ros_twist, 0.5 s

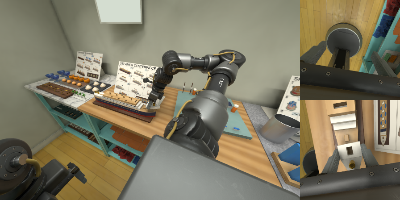R 316 -522 102, 33 5 -94, 15 -99 0, 51. L 316 -21 127, 0 0 -100, 0 -100 0, 110. Base. Head -63 35. Camera 90 -79 490, 37 -73 -58, -89 -45 0

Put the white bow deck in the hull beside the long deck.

right_twist: {linear: {x: 0.046, y: 0.014, z: -0.011}, angular: {x: 0.01, y: -0.01, z: -0.15}}
right_gripper: {position: 0.041}
left_twist: {linear: {x: 0.000, y: 0.000, z: 0.000}, angular: {x: 0.00, y: 0.00, z: 0.00}}
left_gripper: {position: 0.110}
cmd_vel: {linear: {x: 0.000, y: 0.000}, angular: {z: 0.000}}
head: {pan: 0.00, tilt: 0.00}
